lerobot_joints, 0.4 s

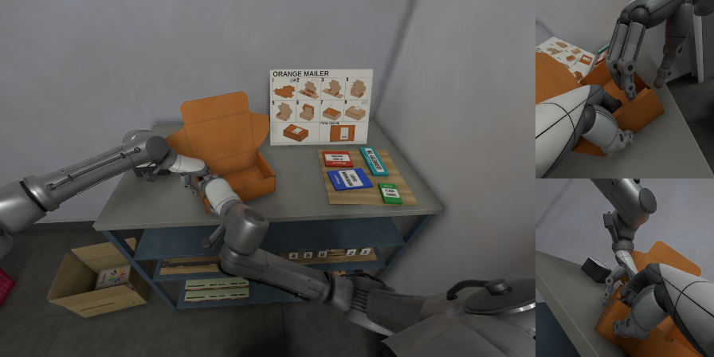R joints 19 15 -48 116 -29 -62 52, 601 -8 908, 59 15 -79, 77 18 61, 43, tips 14 23 135, 25 85 136, 7 79 136, -11 79 131. L joints 69 35 -67 83 97 -56 -36, 680 17 868, 1 0 -100, -3 100 0, 5, tips 17 -41 133, 25 -63 134, 7 -63 134, -11 -62 130. Torso joints 706. Base. Head -19 44. Camera 129 -27 1410, 69 -24 -69, -32 -95 0
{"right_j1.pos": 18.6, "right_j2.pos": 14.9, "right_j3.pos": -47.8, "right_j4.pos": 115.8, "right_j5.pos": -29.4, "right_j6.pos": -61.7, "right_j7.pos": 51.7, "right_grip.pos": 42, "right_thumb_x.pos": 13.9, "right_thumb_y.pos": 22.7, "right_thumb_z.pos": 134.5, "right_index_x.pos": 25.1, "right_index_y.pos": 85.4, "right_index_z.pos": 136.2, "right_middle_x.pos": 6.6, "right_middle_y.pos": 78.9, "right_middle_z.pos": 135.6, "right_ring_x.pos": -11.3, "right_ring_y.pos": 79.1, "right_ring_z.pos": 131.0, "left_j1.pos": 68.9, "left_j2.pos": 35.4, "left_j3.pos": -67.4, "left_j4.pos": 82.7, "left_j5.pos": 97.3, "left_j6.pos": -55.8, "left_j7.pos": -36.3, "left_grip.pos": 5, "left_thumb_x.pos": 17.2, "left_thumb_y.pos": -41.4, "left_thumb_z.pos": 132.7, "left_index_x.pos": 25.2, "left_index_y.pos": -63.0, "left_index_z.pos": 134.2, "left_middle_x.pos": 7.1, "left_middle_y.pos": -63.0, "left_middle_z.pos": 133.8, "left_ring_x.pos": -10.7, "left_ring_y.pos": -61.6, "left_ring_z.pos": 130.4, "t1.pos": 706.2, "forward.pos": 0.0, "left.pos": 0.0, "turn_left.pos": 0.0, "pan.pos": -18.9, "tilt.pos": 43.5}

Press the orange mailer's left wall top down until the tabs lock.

{"right_j1.pos": 19.3, "right_j2.pos": 14.8, "right_j3.pos": -48.0, "right_j4.pos": 114.5, "right_j5.pos": -27.3, "right_j6.pos": -63.3, "right_j7.pos": 50.8, "right_grip.pos": 27, "right_thumb_x.pos": 13.9, "right_thumb_y.pos": 22.1, "right_thumb_z.pos": 134.5, "right_index_x.pos": 23.7, "right_index_y.pos": 57.4, "right_index_z.pos": 130.3, "right_middle_x.pos": 6.6, "right_middle_y.pos": 78.9, "right_middle_z.pos": 135.6, "right_ring_x.pos": -11.2, "right_ring_y.pos": 78.5, "right_ring_z.pos": 131.0, "left_j1.pos": 68.9, "left_j2.pos": 35.2, "left_j3.pos": -67.3, "left_j4.pos": 82.3, "left_j5.pos": 97.5, "left_j6.pos": -55.9, "left_j7.pos": -36.5, "left_grip.pos": 0, "left_thumb_x.pos": 13.1, "left_thumb_y.pos": -47.1, "left_thumb_z.pos": 131.1, "left_index_x.pos": 24.2, "left_index_y.pos": -61.1, "left_index_z.pos": 133.2, "left_middle_x.pos": 6.0, "left_middle_y.pos": -62.8, "left_middle_z.pos": 133.9, "left_ring_x.pos": -10.6, "left_ring_y.pos": -60.7, "left_ring_z.pos": 130.5, "t1.pos": 705.2, "forward.pos": 0.1, "left.pos": 0.1, "turn_left.pos": 0.0, "pan.pos": -18.8, "tilt.pos": 43.5}
